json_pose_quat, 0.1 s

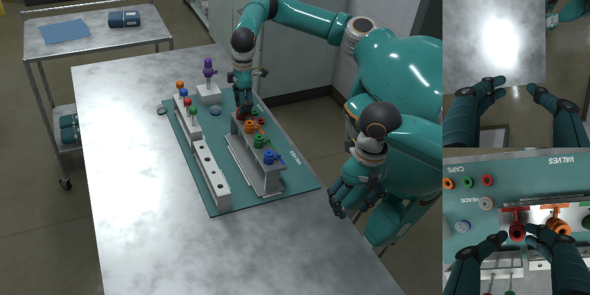R 452 -217 154, 0 0 -100, 0 100 0, 28, tips 0 -23 145, 12 22 147, -12 22 147. L 400 337 251, 1 0 -100, -98 17 -1, 34, tips 0 26 145, 12 -25 147, -12 -25 146. Base. Camera 857 822 945, -23 -72 -65, -95 31 0
{"right": {"position": [0.452, -0.217, 0.154], "rotation": [0.000, 0.002, 1.000, 0.002], "gripper": 0.028, "thumb": [0.000, -0.023, 0.145], "index": [0.012, 0.022, 0.147], "middle": [-0.012, 0.022, 0.147]}, "left": {"position": [0.400, 0.337, 0.251], "rotation": [0.005, -0.643, 0.766, -0.002], "gripper": 0.034, "thumb": [0.000, 0.026, 0.145], "index": [0.012, -0.025, 0.147], "middle": [-0.012, -0.025, 0.146]}, "base": [0.000, 0.000, 0.000]}

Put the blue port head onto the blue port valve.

{"right": {"position": [0.453, -0.225, 0.172], "rotation": [0.000, -0.013, 1.000, 0.002], "gripper": 0.047, "thumb": [0.000, -0.033, 0.145], "index": [0.012, 0.032, 0.147], "middle": [-0.012, 0.032, 0.147]}, "left": {"index": [0.012, -0.025, 0.146]}}
